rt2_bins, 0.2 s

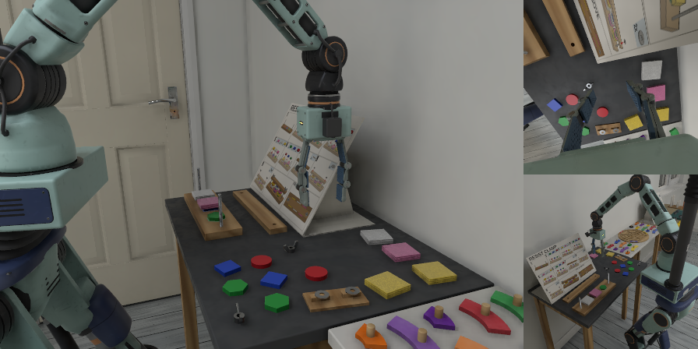R 557 78 120, 0 0 -100, 99 16 0, 70. Base. Camera 355 -714 386, 9 96 -26, 99 -10 -3

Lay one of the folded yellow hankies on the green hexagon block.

0 157 101 132 129 129 126 125 128 128 128
